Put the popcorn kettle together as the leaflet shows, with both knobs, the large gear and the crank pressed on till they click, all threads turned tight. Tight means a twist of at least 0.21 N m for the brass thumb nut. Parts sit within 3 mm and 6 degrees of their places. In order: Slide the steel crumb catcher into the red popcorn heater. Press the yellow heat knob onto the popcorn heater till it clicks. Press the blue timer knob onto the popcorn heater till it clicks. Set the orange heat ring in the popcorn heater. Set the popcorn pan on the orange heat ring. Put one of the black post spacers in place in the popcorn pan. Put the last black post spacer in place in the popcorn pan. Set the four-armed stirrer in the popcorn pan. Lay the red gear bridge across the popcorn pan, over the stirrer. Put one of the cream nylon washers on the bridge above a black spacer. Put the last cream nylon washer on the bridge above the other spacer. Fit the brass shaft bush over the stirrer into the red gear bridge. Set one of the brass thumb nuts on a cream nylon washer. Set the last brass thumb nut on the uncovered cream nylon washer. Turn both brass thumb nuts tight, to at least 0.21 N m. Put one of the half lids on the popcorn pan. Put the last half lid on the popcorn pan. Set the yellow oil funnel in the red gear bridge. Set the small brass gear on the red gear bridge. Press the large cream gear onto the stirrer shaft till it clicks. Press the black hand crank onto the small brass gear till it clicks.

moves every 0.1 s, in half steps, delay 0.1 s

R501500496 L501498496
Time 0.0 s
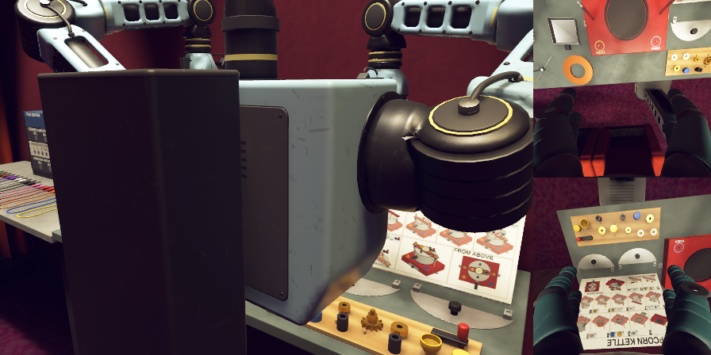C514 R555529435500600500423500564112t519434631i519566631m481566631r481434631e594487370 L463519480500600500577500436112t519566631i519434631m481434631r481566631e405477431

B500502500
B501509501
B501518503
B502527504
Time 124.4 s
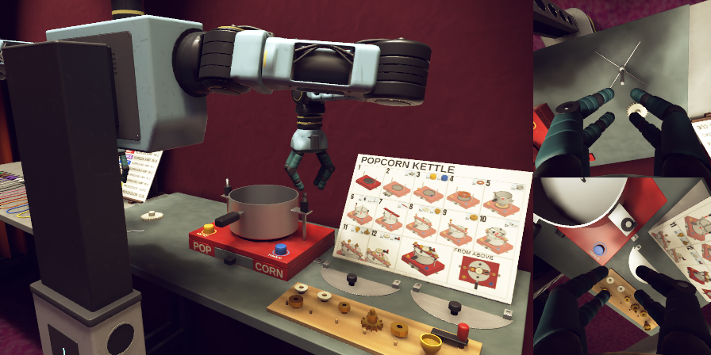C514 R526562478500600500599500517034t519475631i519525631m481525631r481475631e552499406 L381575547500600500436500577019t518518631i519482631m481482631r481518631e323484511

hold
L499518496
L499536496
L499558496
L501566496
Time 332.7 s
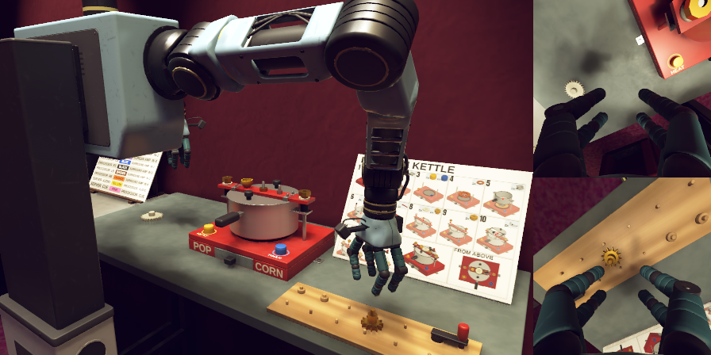C514 R555597418499600500459500591044t519470631i519530631m481530631r481470631e531488369 L432562544499600500542501409040t518528631i519471631m481472631r481528631e357494543

hold
R501500492
hold
hold
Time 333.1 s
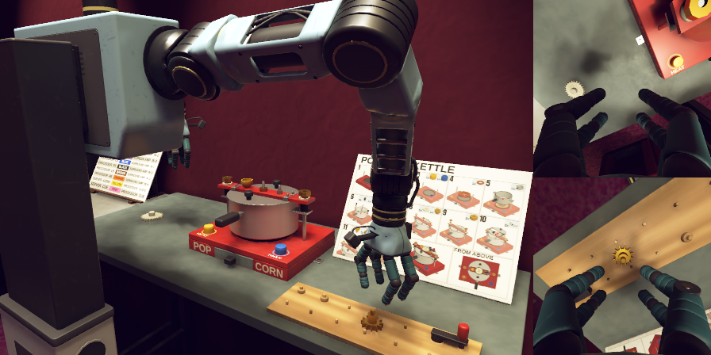C514 R556597417500600500458500591044t519470631i519530631m481530631r481470631e531488368 L432562544499600500542501409040t518528631i519471631m481472631r481528631e357494543

hold
hold
hold
R495498503
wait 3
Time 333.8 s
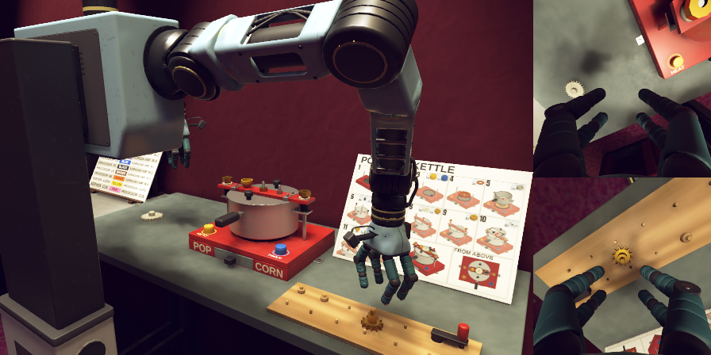C514 R556597417500600500458500591044t519470631i519530631m481530631r481470631e531488369 L432562544499600500542501409040t518528631i519471631m481472631r481528631e357494543

hold
R496518499t500505500i500495500m500495500r500505500
R496536499
R496556499t500505500i500495500r500505500
R498564498498500500500t500504500i500495500m500496500r500504500
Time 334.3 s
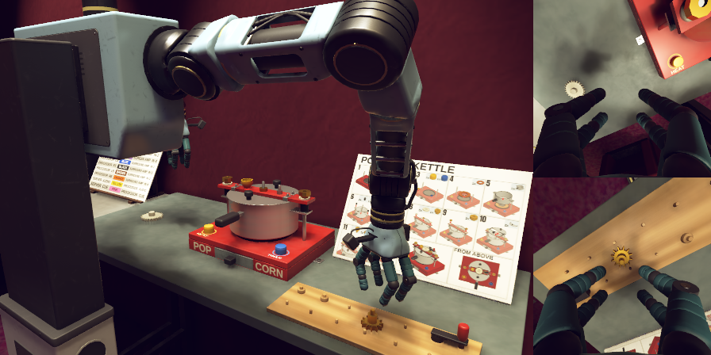C514 R555600418500600500458499591037t519474631i519527631m481527631r481473631e532490370 L432562544499600500542501409040t518528631i519471631m481472631r481528631e357494543

R496562497t500507498i500489497m500490498r500511497
R496550497t500501500i500498500m500498500r500502500
R496532499t500507498i500489497m500490497r500511497
Rt500498501i500503501m500502501r500497501
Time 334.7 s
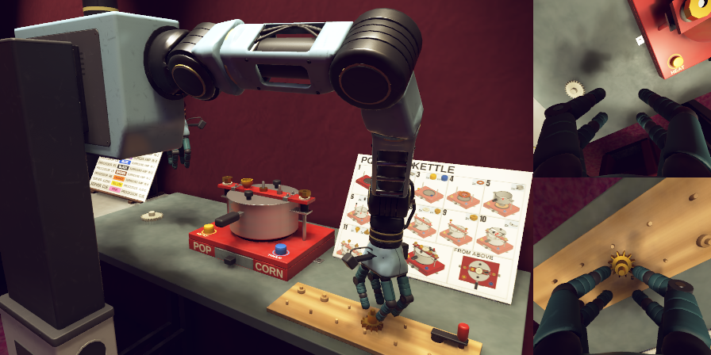C514 R555609417499600500458500591025t519479630i519520630m481521630r481480630e534496373 L432562544499600500542501409040t518528631i519471631m481472631r481528631e357494543

hold
hold
Rm500503501
hold
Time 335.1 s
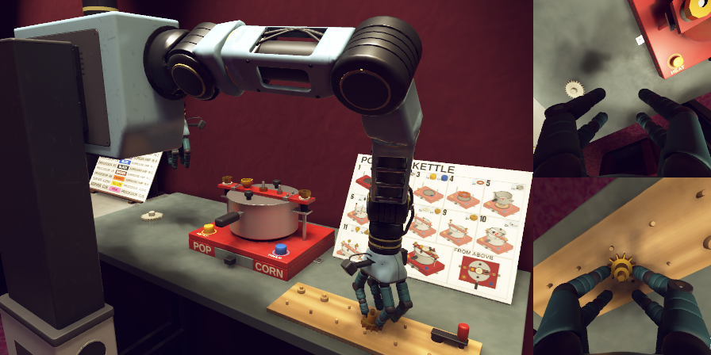C514 R555611417500600500458500591029t519477631i519522631m481522631r481478631e534496373 L432562544499600500542501409040t518528631i519471631m481472631r481528631e357494543

Rt500506500i500495500m500494500r500505500
Rt500501500i500498500m500497500r500502500
Rt500505499i500491498m500491498r500509498
Rt500505500i500495500m500495500r500504500
Rt500504500r500504500
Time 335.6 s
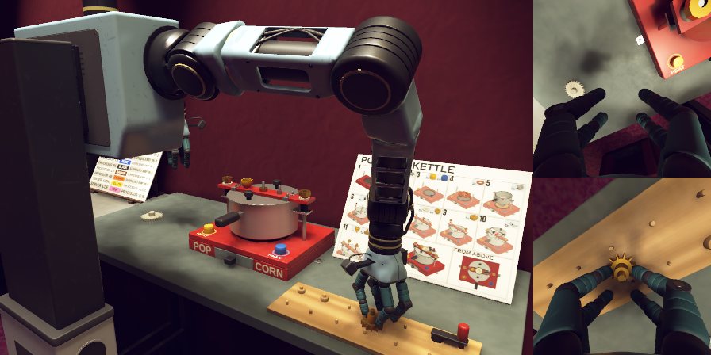C514 R555611417500600500458500591020t519481631i519517630m481517630r481482630e534496373 L432562544499600500542501409040t518528631i519471631m481472631r481528631e357494543

Rt500504501i500497501m500497501r500502501
Rt500499500r500503500
Rt500504498i500494498m500495498r500505498
Rt500509496i500487494m500488494r500511495
Rt500513494i500482491m500483491r500516492
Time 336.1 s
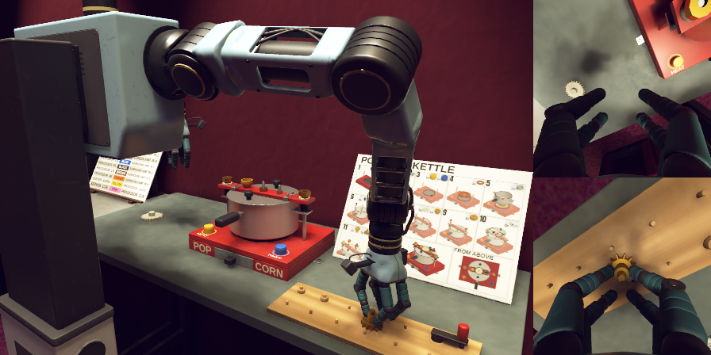C514 R555611417500600500458500591014t519484631i519514631m481512630r481488630e534496374 L432562544499600500542501409040t518528631i519471631m481472631r481528631e357494543

R498494498t500512495i500483492m500486493r500513494
R498476500t500512496
R498456502i500483492m500491496
R494434511
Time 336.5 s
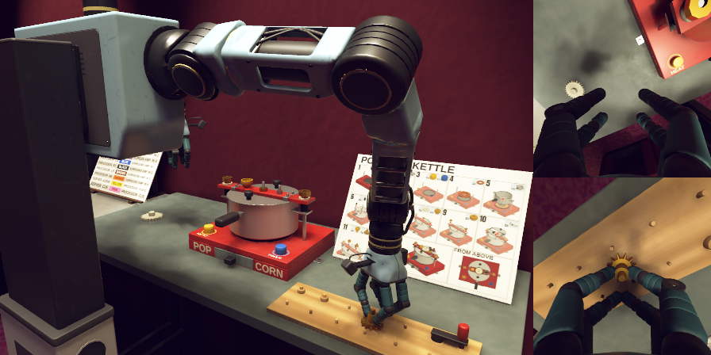C514 R555609417500600500458500591011t519486630i519513630m481505627r481493627e534495373 L432562544499600500542501409040t518528631i519471631m481472631r481528631e357494543

R488420524
R476418547
R466424571
R454430594500502500500
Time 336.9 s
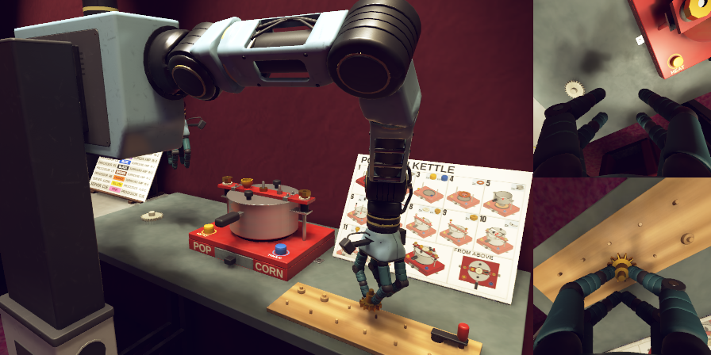C514 R553598422500600500458500591011t519486630i519513630m481505627r481493627e532490370 L432562544499600500542501409040t518528631i519471631m481472631r481528631e357494543

R450434607
R446434617
R443436620500502500500
R443436620
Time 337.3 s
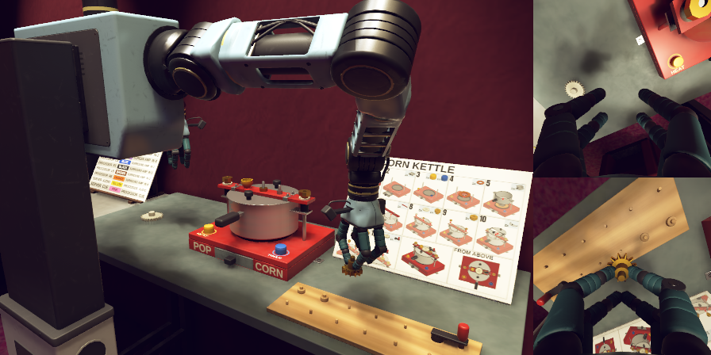C514 R546588438500600500459500591011t519486630i519513630m481505627r481493627e535494374 L432562544499600500542501409040t518528631i519471631m481472631r481528631e357494543

R441436620e533550568
R443436620500502500500
R443434622
R443434622500502500500
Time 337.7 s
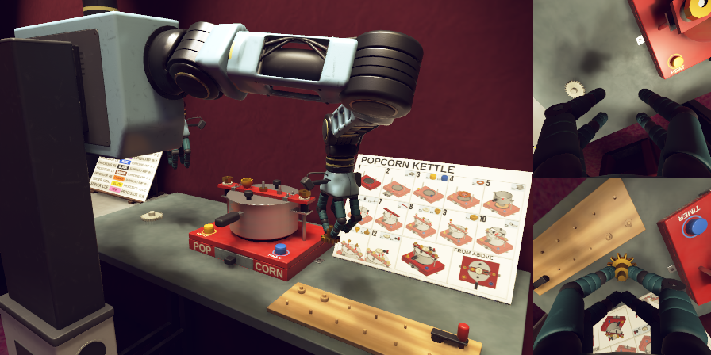C514 R537577459500600499460501592011t519486630i519513630m481505627r481493627e540502385 L432562544499600500542501409040t518528631i519471631m481472631r481528631e357494543

R443436620502502500500
R443436620502502500500
R441438622502502500500
R441444624e504522636
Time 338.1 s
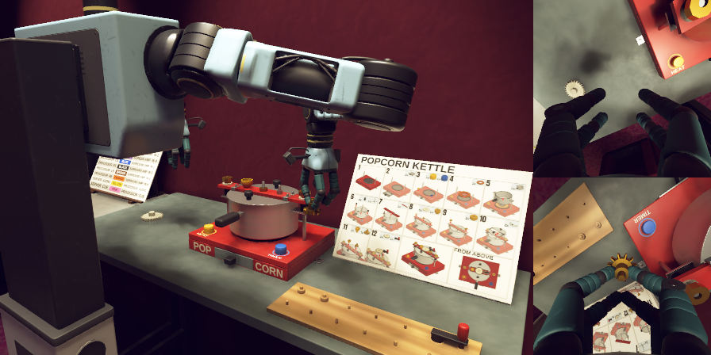C514 R529569475500600499461501592011t519486630i519513630m481505627r481493627e543509403 L432562544499600500542501409040t518528631i519471631m481472631r481528631e357494543

R439450626500502500500
R441456624
R442462618500504498500
R450476603
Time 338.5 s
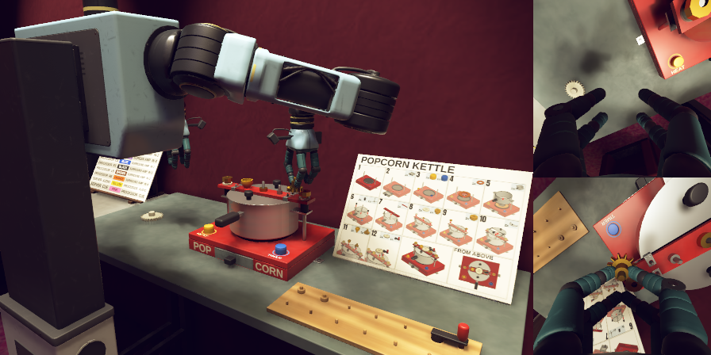C514 R520561495500600499462501593011t519486630i519513630m481505627r481493627e541511424 L432562544499600500542501409040t518528631i519471631m481472631r481528631e357494543

R458492584
R470510560
R480524537
R491524519
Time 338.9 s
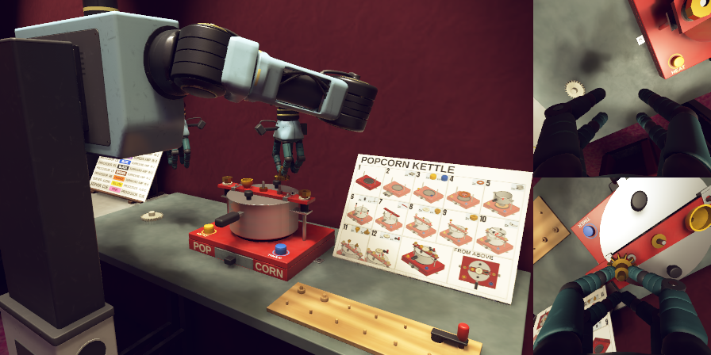C514 R514560508500600498463502593011t519486630i519513630m481505627r481493627e537512436 L432562544499600500542501409040t518528631i519471631m481472631r481528631e357494543

hold
hold
R498502498502500500500
hold
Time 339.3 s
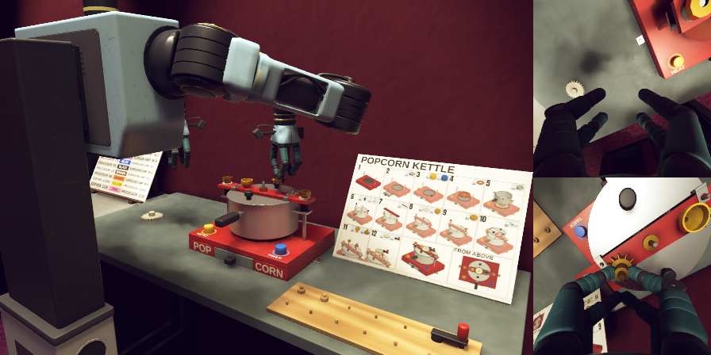C514 R513563510500600499463501593011t519486630i519513630m481505627r481493627e536513437 L432562544499600500542501409040t518528631i519471631m481472631r481528631e357494543

hold
R500496500502492500500
R500496500502484502500
hold
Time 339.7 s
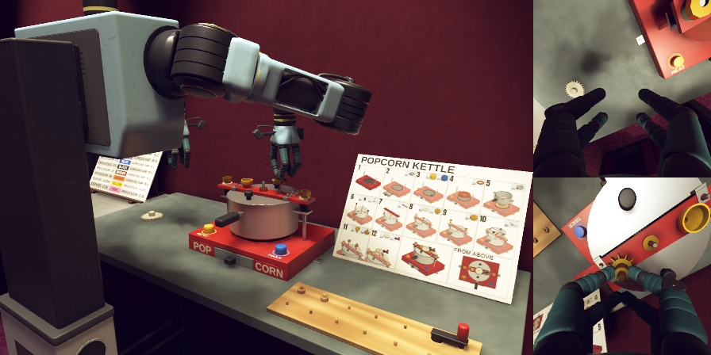C514 R513563510500600500461500592011t519486630i519513630m481505627r481493627e537513437 L432562544499600500542501409040t518528631i519471631m481472631r481528631e357494543

R500500498
R500504498
R498508498500498500500
R498512498
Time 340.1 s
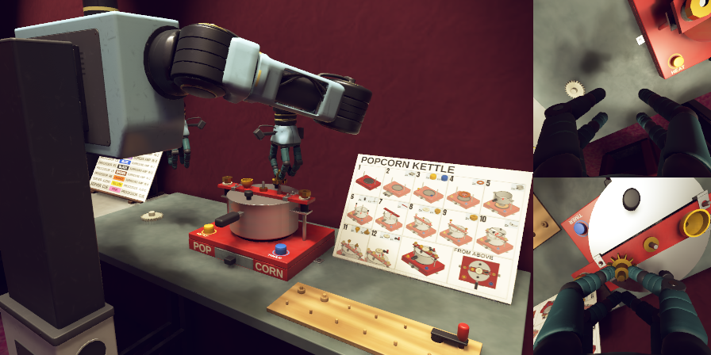C514 R513563510499600500457500590011t519486630i519513630m481505627r481493627e537513437 L432562544499600500542501409040t518528631i519471631m481472631r481528631e357494543

R498512498
R500510498
hold
hold
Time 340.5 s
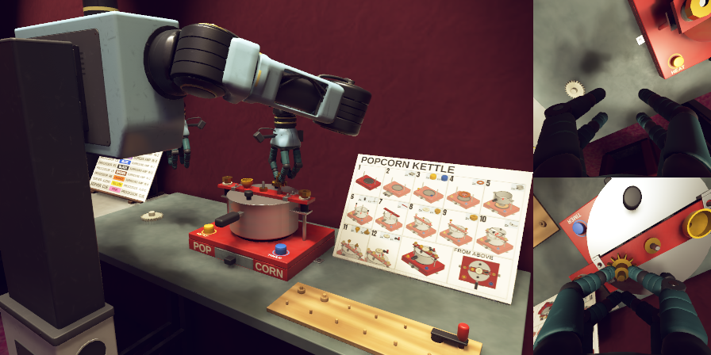C514 R513565510499600500457500590011t519486630i519513630m481505627r481493627e536514437 L432562544499600500542501409040t518528631i519471631m481472631r481528631e357494543

hold
hold
hold
R499498496
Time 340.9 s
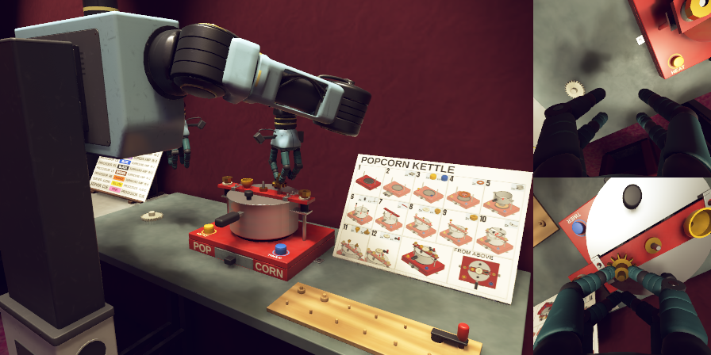C514 R513565510499600500457500590011t519486630i519513630m481505627r481493627e536514437 L432562544499600500542501409040t518528631i519471631m481472631r481528631e357494543

R501498494
hold
hold
hold
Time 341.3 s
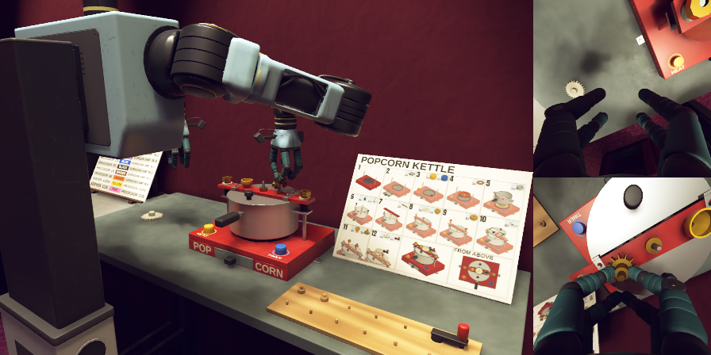C514 R513565510499600500457500590011t519486630i519513630m481505627r481493627e536514436 L432562544499600500542501409040t518528631i519471631m481472631r481528631e357494543

R498506498
R498512498
R498516498
R498514498
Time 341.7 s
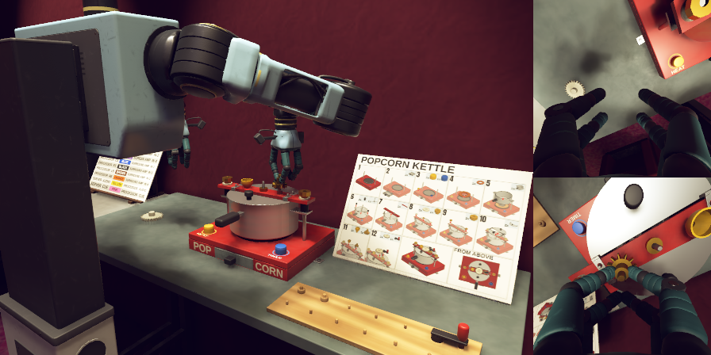C514 R513567510500600500457500590011t519486630i519513630m481505627r481493627e536514436 L432562544499600500542501409040t518528631i519471631m481472631r481528631e357494543

R498510498
hold
R501502496
hold
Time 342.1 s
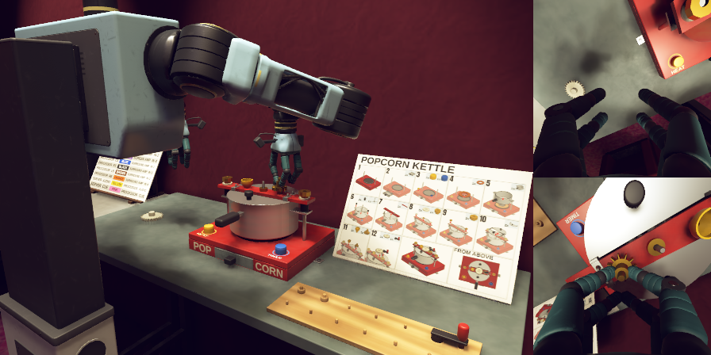C514 R513568510499600500457500590011t519486630i519513630m481505627r481493627e536515436 L432562544499600500542501409040t518528631i519471631m481472631r481528631e357494543

hold
hold
Rt500506498i500491496m500496498r500505498
Rt500499500i500499500m500499500r500499500
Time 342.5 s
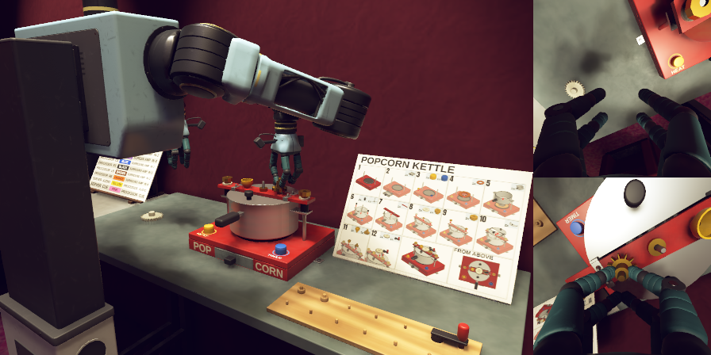C514 R513568510499600500457500590012t519486630i519514630m481505627r481493627e536515436 L432562544499600500542501409040t518528631i519471631m481472631r481528631e357494543

Rt500498500i500502500m500502500r500498500
Rt500496500i500504500m500504500r500496500
Rt500492500i500507500m500511501r500492501
Ri500508500m500513502r500489502
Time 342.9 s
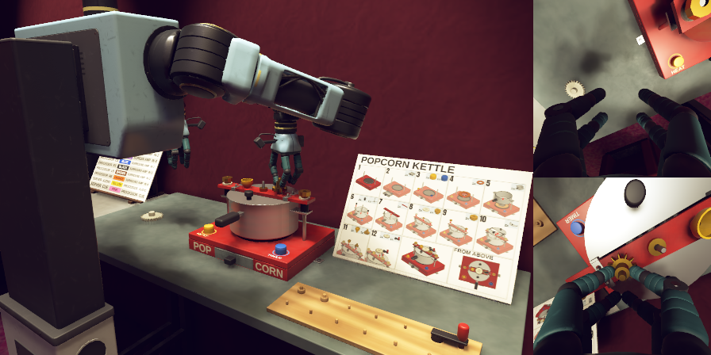C514 R513568510499600500457500590020t519482631i519518631m481509628r481489628e536515436 L432562544499600500542501409040t518528631i519471631m481472631r481528631e357494543

Ri500505501m500512503r500490503
Ri500502500m500508502r500492502
R498496498m500505501 L496500499
R501480496m500503501r500497501 L487512508t500493499i500511498m500510498r500490498
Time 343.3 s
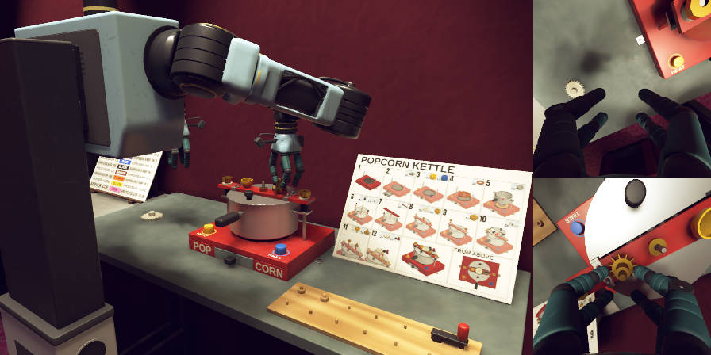C514 R513568510499600500457500590030t519477631i519523631m481521630r481479630e536515436 L432562544499600500542501409040t518528631i519472631m481472631r481528631e357494543

R501460494500502500500m500502501 L472526520t500497500i500504500m500503500r500497500
R507448485500510500500 L454544535t500490498i500515497m500515497r500485497
R512444476500518500500 L435560550t500501501i500498501m500498501r500502501
R524456455500534500500 L421572560500500498500
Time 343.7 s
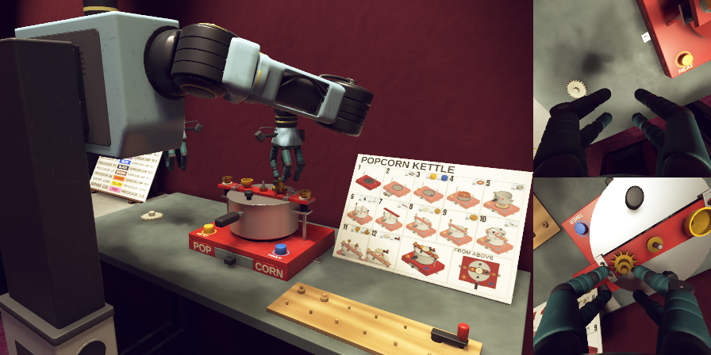C514 R514562508499600500460499592030t519477631i519522631m481523631r481477631e537513435 L426567549499600500542500409023t518521630i519481630m481482629r481518629e352496541

R535472437500548500500e524484441 L414580567
R547490413498566500500 L410584568
R558502396498578500500 L409586570
R564508383498588500500 L409586570
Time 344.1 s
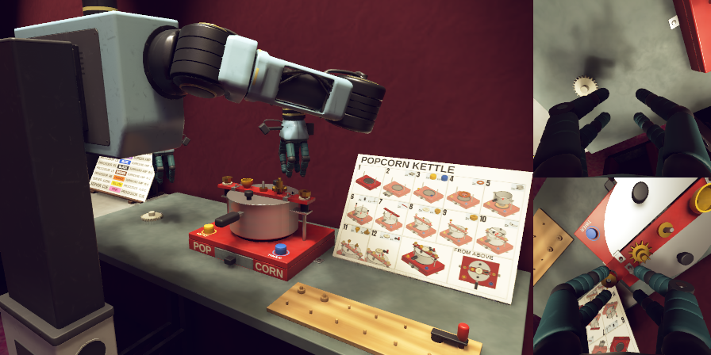C514 R520559498500600501489499599030t519477631i519522631m481523631r481477631e541511423 L413580559500600499542499409033t518525631i519476631m481476631r481524631e345498537

R567512377498592500500 L409586570
R566512381498590500500 L412582568
R561512389498586500500 L416576563
R552510407498572500500 L430564553
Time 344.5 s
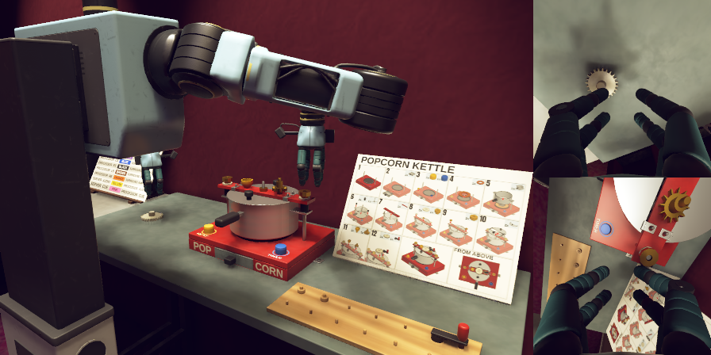C514 R531561480500600501535499594030t519477631i519522631m481523631r481477631e543508404 L400593570500600499542499409033t518525631i519475631m481476631r481525631e342501535

R541508426498556500500 L444550541
R526504452498536500500 L465530527
hold
hold
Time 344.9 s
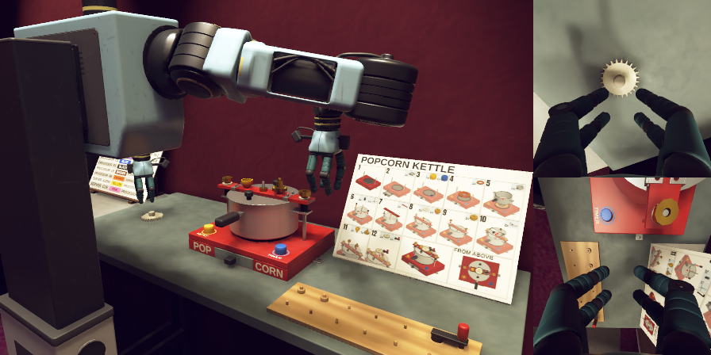C514 R536562471500600500557500582030t519477631i519522631m481523631r481477631e542505394 L393599575500600500542500409033t518525631i519475631m481476631r481525631e342503535

hold
hold
R498500498
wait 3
R498500498 L502498498
hold
hold
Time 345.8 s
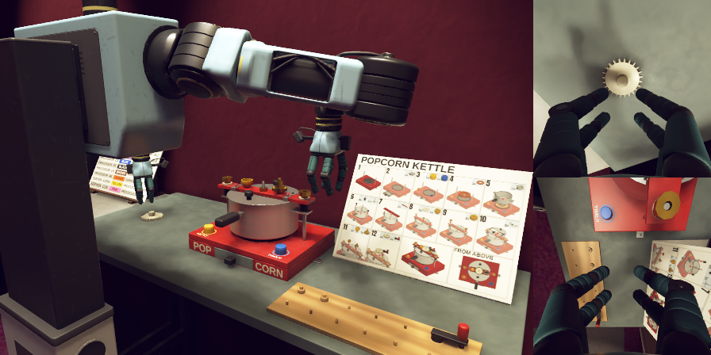C514 R536562470500600499558500581030t519477631i519522631m481523631r481477631e542505394 L393600576500600500542500409033t518525631i519475631m481476631r481525631e343503535

hold
L498518498
L498536498
L497558495500502500500
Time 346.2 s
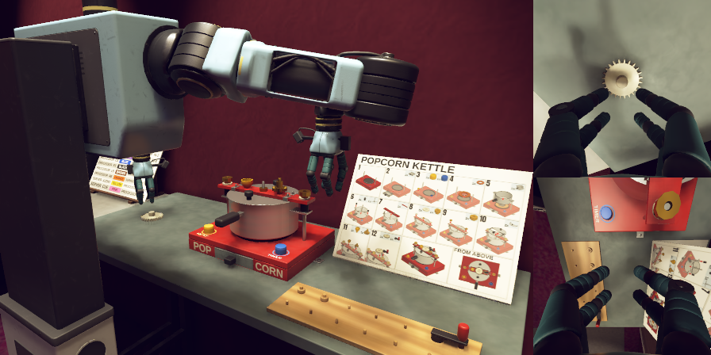C514 R536562470500600500558500581030t519477631i519522631m481523631r481477631e542505394 L393602576500600500542500409033t518525631i519475631m481476631r481525631e343503535

L498566498
L498562498
L498550498
L498530498
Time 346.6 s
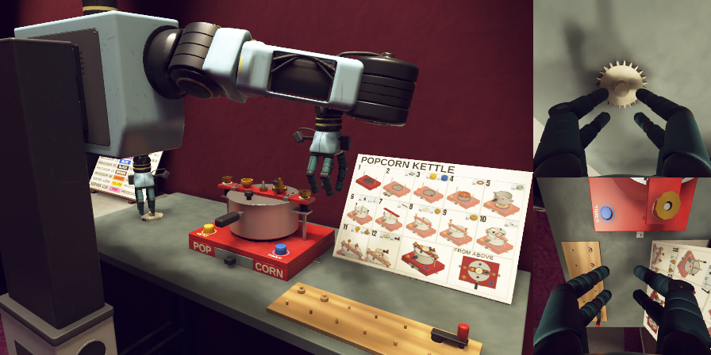C514 R536562470500600499558500581030t519477631i519522631m481523631r481477631e542505394 L393612576500600500541500409033t518525631i519475631m481476631r481525631e347508537

hold
hold
hold
L500500498
hold
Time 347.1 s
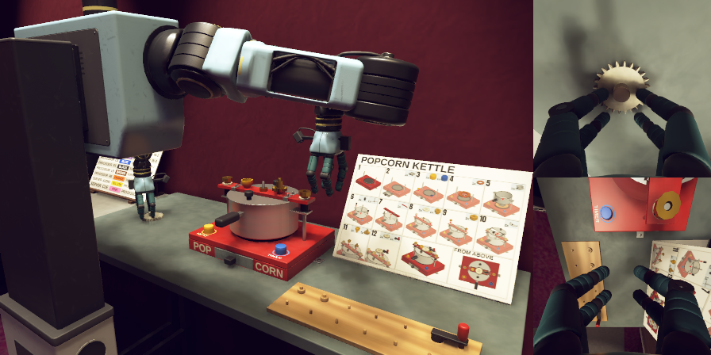C514 R536562470500600499558500581030t519477631i519522631m481523631r481477631e542505394 L393613575500600500541500409033t518525631i519475631m481476631r481525631e348508537

Lt500493500i500506500m500506500r500494500
Lt500498500i500502500m500502500r500498500
Lt500493498i500510498m500510498r500490498
Lt500488496i500518494m500518494r500482494
Lt500484494i500524491m500523491r500477491
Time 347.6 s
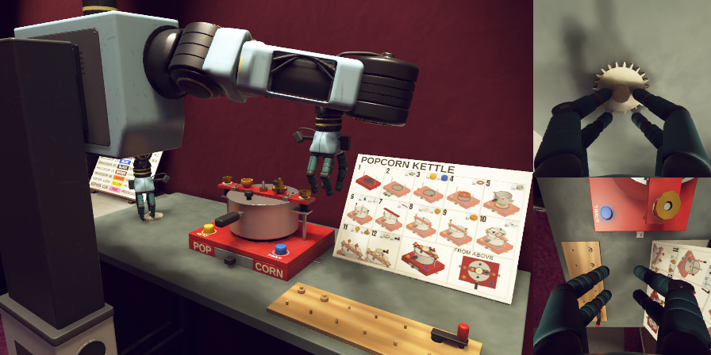C514 R536562470500600499558500581030t519477631i519522631m481523631r481477631e542505394 L393613575500600500541500409018t518518630i519483630m481485629r481516629e348509537

hold
Lt500486495i500520491m500511495r500489495
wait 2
Lm500509496r500491496
L498496498
L503478496
L510456491
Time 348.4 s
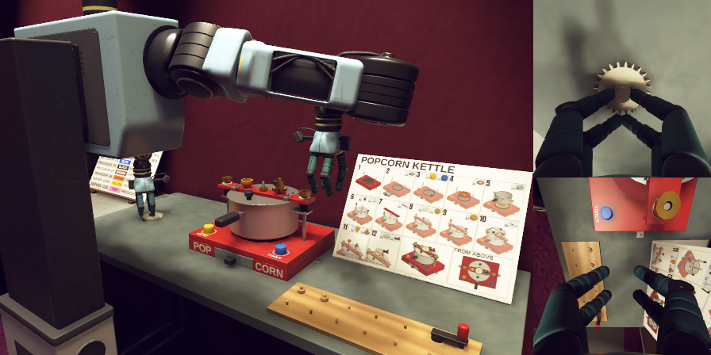C514 R536562470500600499558500581030t519477631i519522631m481523631r481477631e542505394 L393613575500600500541500409016t518516630i519484630m481494626r481506626e348508537

L527434482500498500500
L546422469
L568416455e501474506
R500500498 L589416442500498500500e509476510
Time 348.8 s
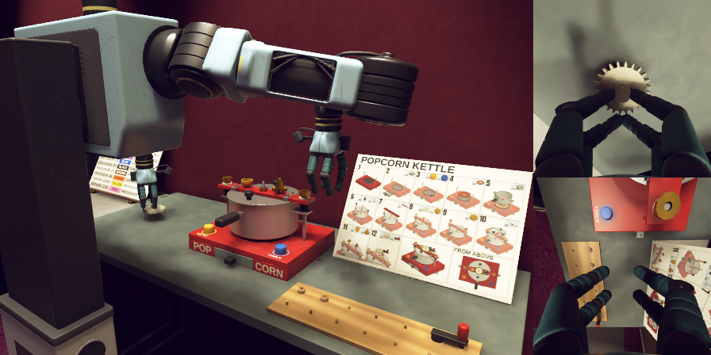C514 R536562470500600499558500581030t519477631i519522631m481523631r481477631e542505394 L398602572500600501542500409016t518516630i519484630m481494626r481506626e345504536

L600416434e524482516
L607418431498496500500e531484519
L609416431
L609418429498496500500
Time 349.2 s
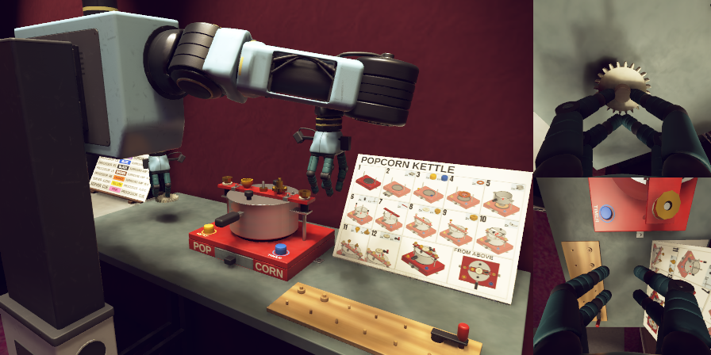C514 R536562470500600499558500581030t519477631i519522631m481523631r481477631e542505394 L417588561500600500544500410016t518516630i519484630m481494626r481506626e349501539

L607418429
L607418429
L607418429500498500500
L609416431500496500500
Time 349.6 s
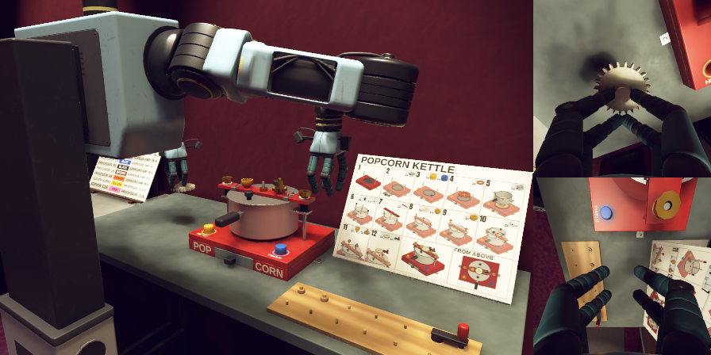C514 R536562470500600499558500581030t519477631i519522631m481523631r481477631e542505394 L431577552500600500545500411016t518516630i519484630m481494626r481506626e358500543

L609418429e593478524
L609420429e604474519
L614430426498498500500
L616442424500496500500
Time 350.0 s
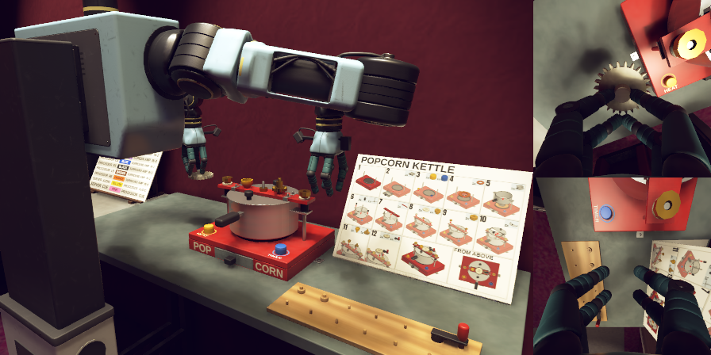C514 R536562470500600499558500581030t519477631i519522631m481523631r481477631e542505394 L449565541500600500546500411016t518516630i519484630m481494626r481506626e373496546

L621456421
L623466419500496498500
L625474419
L625480417498496498500
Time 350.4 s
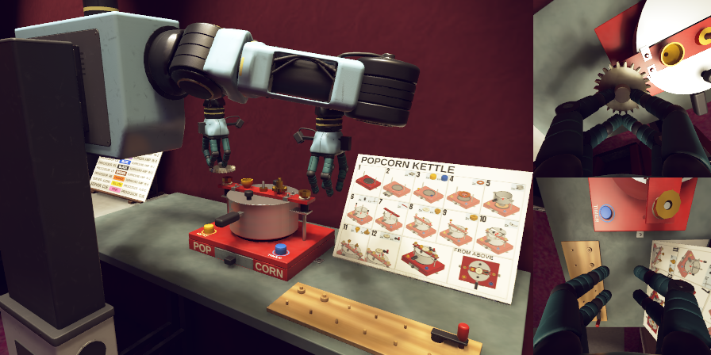C514 R536562470500600499558500581030t519477631i519522631m481523631r481477631e542505394 L468559530500600500548501412016t518516630i519484630m481494626r481506626e393495545

L623482419
L616486424500496498500
L600496434
L580510446
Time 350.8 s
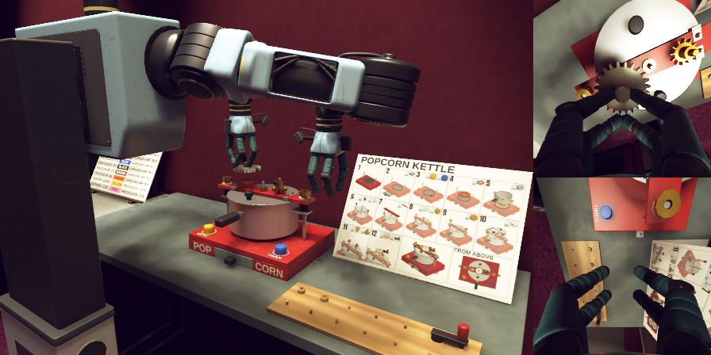C514 R536562470500600499558500581030t519477631i519522631m481523631r481477631e542505394 L488557517499600500550500413016t518516630i519484630m481494626r481506626e413495538

L553526464
L532536479
L514530490
hold
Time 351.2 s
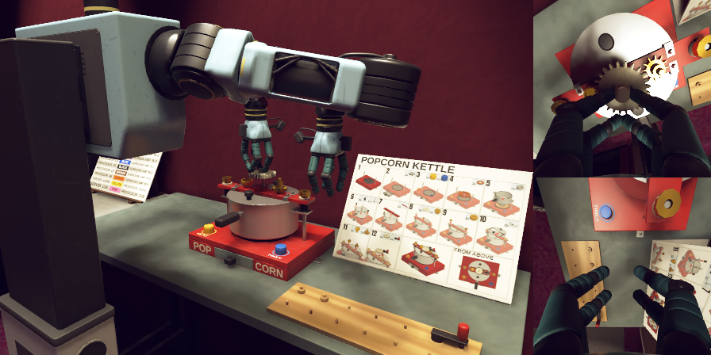C514 R536562470500600500558500581030t519477631i519522631m481523631r481477631e542505394 L494561513500600500550500413016t518516630i519484630m481494626r481506626e420498533

hold
hold
hold
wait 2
L496500501
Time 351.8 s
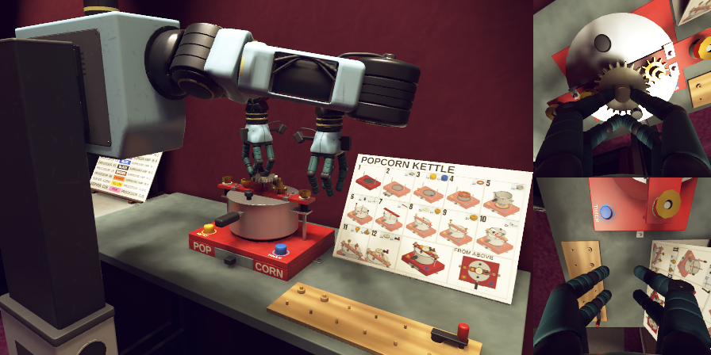C514 R536562470500600500558500581030t519477631i519522631m481523631r481477631e542505394 L494562513500600500550500413016t518516630i519484630m481494626r481506626e420498533

L494500501
hold
hold
hold
hold
